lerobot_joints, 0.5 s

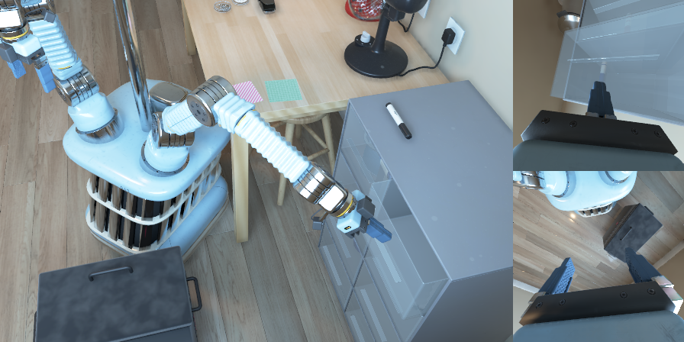R joints -74 20 -27 61 -5 115 45, 312 14 964, 0 0 -100, 0 100 0, 94. L joints 49 17 -33 71 -38 30 55, 148 902 764, -20 79 -58, -97 -25 -1, 0. Torso joints 241. Camera 840 953 1708, -57 -33 -76, -51 86 1
{"right_j1.pos": -73.9, "right_j2.pos": 20.4, "right_j3.pos": -27.4, "right_j4.pos": 61.3, "right_j5.pos": -4.8, "right_j6.pos": 115.1, "right_j7.pos": 45.3, "right_grip.pos": 100, "left_j1.pos": 48.8, "left_j2.pos": 16.7, "left_j3.pos": -32.7, "left_j4.pos": 71.2, "left_j5.pos": -38.0, "left_j6.pos": 30.0, "left_j7.pos": 54.7, "left_grip.pos": 0, "t1.pos": 241.0}

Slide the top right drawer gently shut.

{"right_j1.pos": -73.9, "right_j2.pos": 20.4, "right_j3.pos": -27.4, "right_j4.pos": 61.2, "right_j5.pos": -4.8, "right_j6.pos": 115.1, "right_j7.pos": 45.3, "right_grip.pos": 100, "left_j1.pos": 59.4, "left_j2.pos": 20.7, "left_j3.pos": -27.4, "left_j4.pos": 63.2, "left_j5.pos": -28.0, "left_j6.pos": 29.8, "left_j7.pos": 44.0, "left_grip.pos": 0, "t1.pos": 241.0}
